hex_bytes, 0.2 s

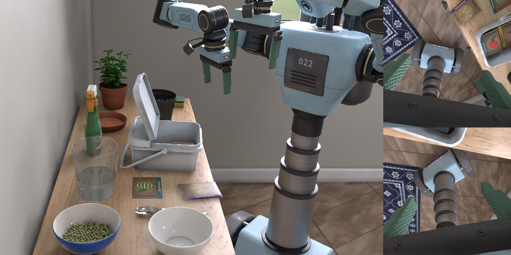R 107 435 1314, 14 99 9, -50 -1 86, 102. L 175 291 1105, 0 100 0, -78 0 62, 110. Camera 678, 3 41 91, 100 -6 0

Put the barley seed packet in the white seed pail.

98361189D80984587412A80572A7D8800800800000
